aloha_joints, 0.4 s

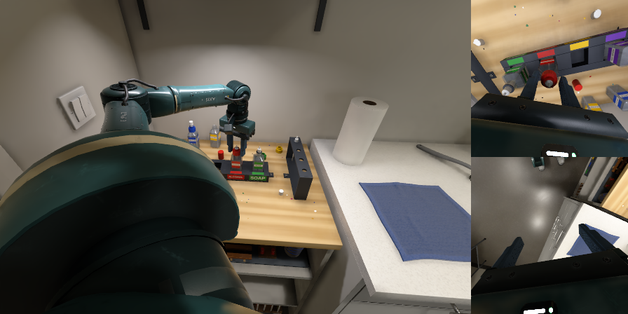R joints 123 33 -95 101 -60 98 -111, 401 -111 1240, 0 0 -100, 0 100 0, 110. L joints 35 87 -42 83 -92 83 -156, 373 586 989, -1 1 -100, -49 87 1, 39. Torso joints 477. Base. Head 60 38. Camera 73 75 1418, 40 68 -61, 87 -50 0
[0.615, 1.517, -0.738, 1.447, -1.607, 1.449, -2.719, 0.36, 2.148, 0.576, -1.657, 1.762, -1.052, 1.702, -1.939, 1.00, 0.477, 0.000, 0.000, 0.000, 1.046, 0.658]

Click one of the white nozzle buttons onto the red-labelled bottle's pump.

[0.629, 1.523, -0.726, 1.458, -1.607, 1.476, -2.716, 0.37, 2.148, 0.577, -1.657, 1.763, -1.052, 1.702, -1.939, 1.00, 0.477, 0.000, 0.000, 0.000, 1.046, 0.658]
